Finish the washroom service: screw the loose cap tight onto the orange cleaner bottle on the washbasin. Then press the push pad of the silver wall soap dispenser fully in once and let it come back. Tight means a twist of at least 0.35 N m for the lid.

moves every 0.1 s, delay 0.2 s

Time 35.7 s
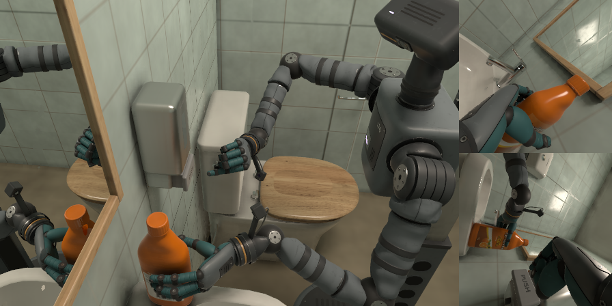C540 R488654423412500452542450424000t522544581i517547624m506543574r490540567l477539560e549630515 L468660366402501521521503598084t515502624i521403626m504403625r487404621l472404607e577688361

R497499502 L507499499
R489499503500501500500 L517499497
R484499504 L527499495
R482499504 L536499494e531499488
R480499504 L541499493e536497487
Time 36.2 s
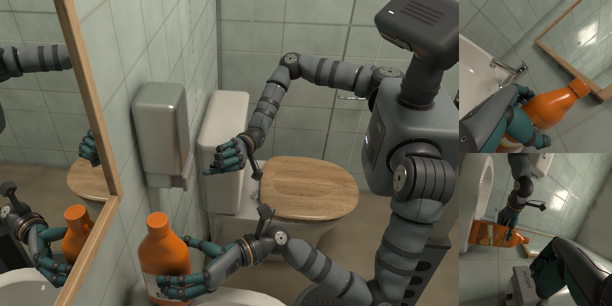C540 R485654424412500452541450424000t522544581i517547624m506543574r490540567l477539560e548630514 L472660365402501521521503598082t515502624i521405626m504405625r487404621l472404607e580689360

R478499503 L541499492e538496490
R482499503 L535499493e533495493
R488500503 L525499495e524495496
R491500503i500502501 L514499498e514497499
Le505499500
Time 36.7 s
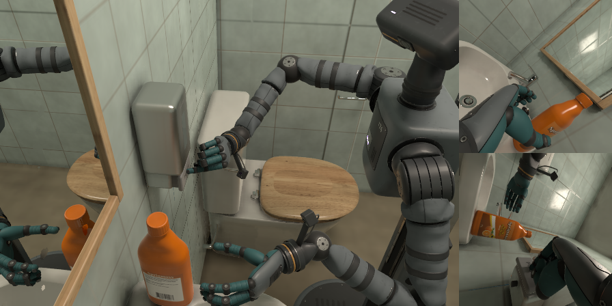C540 R476654425412500452542450424000t522544581i517547624m506543574r490540567l477539560e545630509 L492660361402501521521503598082t515502624i521405626m504405625r487404621l472404607e600687354

L499501500
hold
R503499500
R522499497i499500500
R538499495
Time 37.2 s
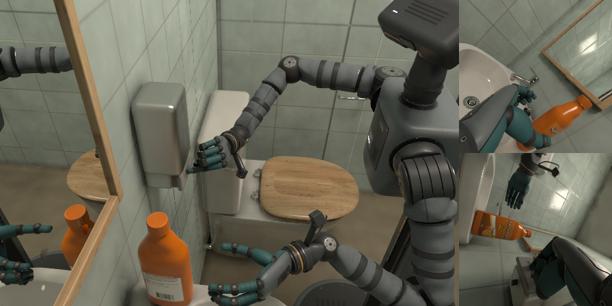C540 R476654425413500452542450424000t522544581i517549625m506543574r490540567l477539560e545630508 L495660360402501521521503598082t515502624i521405626m504405625r487404621l472404607e604686354

R545499495e511501519
R541498497i500499500e508500513
R530498498
R517500498
R507501499
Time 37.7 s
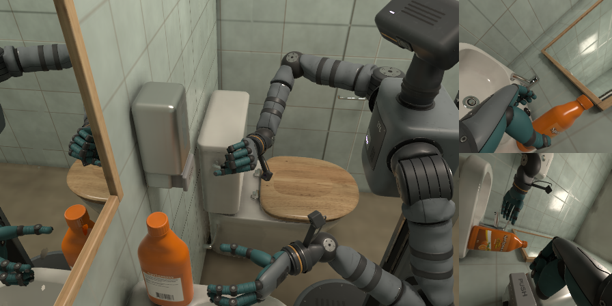C540 R494653423412500453541450424000t522544581i517548625m506543574r490540567l477539560e550631516 L495660360402501521521503598082t515502624i521405626m504405625r487404621l472404607e604686354

hold
hold
R502499501
hold
R501499501
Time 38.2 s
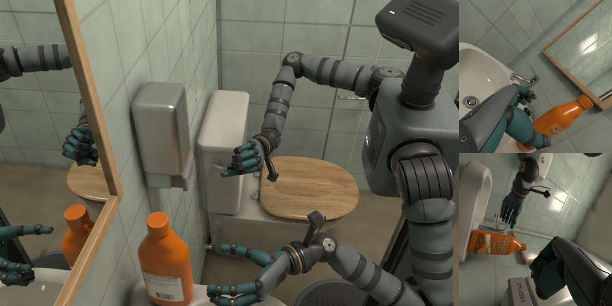C540 R497654422412500453541450424000t522544581i517548625m506543574r490540567l477539560e551631518 L495660360402501521521503598082t515502624i521405626m504405625r487404621l472404607e604686354

hold
hold
hold
hold
hold
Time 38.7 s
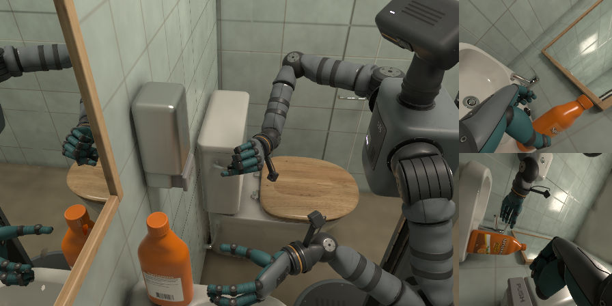C540 R497654422412500453541450424000t522544581i517548625m506543574r490540567l477539560e551631518 L495660360402501521521503598082t515502624i521405626m504405625r487404621l472404607e604686354

hold
hold
hold
hold
hold
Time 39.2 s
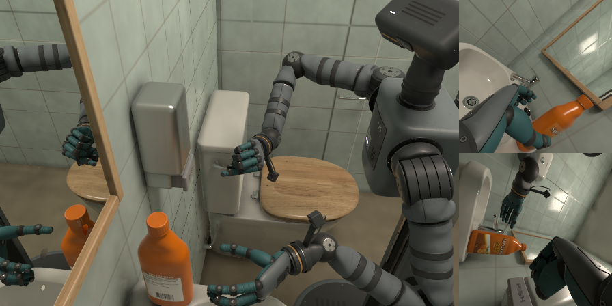C540 R497654422412500453541450424000t522544581i517548625m506543574r490540567l477539560e551631518 L495660360402501521521503598082t515502624i521405626m504405625r487404621l472404607e604686354

hold
hold
